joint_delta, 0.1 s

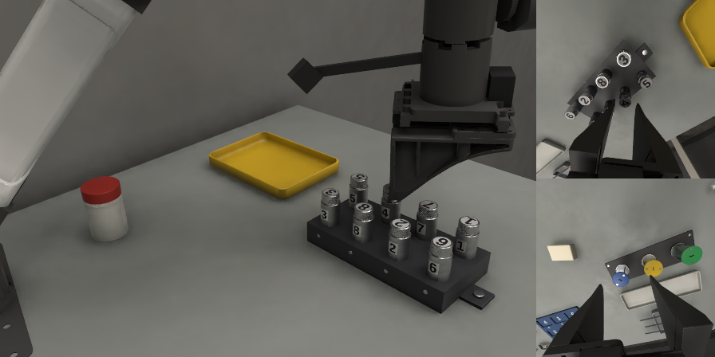R joints 1 29 68 87 92 1, 399 -299 127, -6 -4 -100, -1 100 -4, 75. L joints 22 41 60 77 91 -23, 449 160 70, 4 0 -100, 71 71 2, 34. Camera 104 -183 328, 44 77 -47, 85 -52 -4

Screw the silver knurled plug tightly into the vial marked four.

L475521465519500725500
